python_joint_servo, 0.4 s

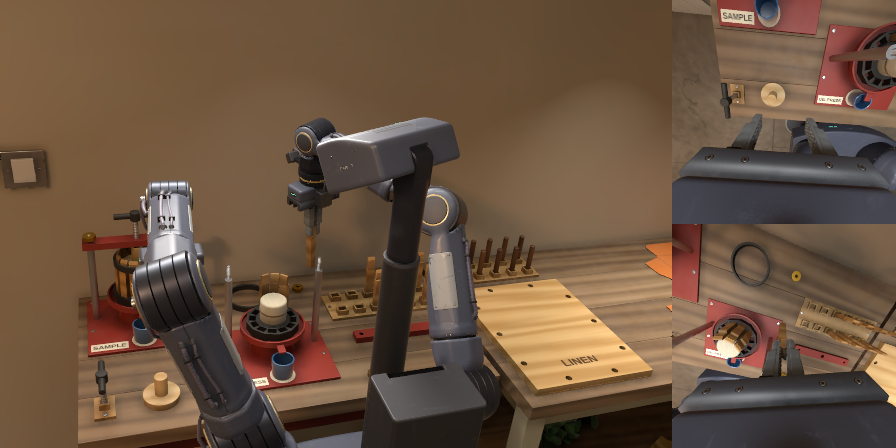R joints -22 41 21 51 -33 102 13, 521 -42 245, 4 -4 -100, 39 -92 5, 7. L joints 6 -7 10 101 -19 88 5, 331 285 212, 0 0 -100, -1 -100 0, 62. Torso joints 430. Base. Camera -809 387 988, 83 -30 -46, -31 -95 7
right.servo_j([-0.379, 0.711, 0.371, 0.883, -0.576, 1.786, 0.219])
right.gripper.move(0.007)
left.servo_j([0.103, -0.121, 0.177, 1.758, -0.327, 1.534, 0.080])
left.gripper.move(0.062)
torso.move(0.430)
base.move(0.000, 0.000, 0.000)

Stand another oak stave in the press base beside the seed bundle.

right.servo_j([-0.642, 0.803, 0.286, 0.686, -0.552, 1.921, 1.074])
right.gripper.move(0.000)
left.servo_j([0.103, -0.121, 0.177, 1.757, -0.326, 1.535, 0.079])
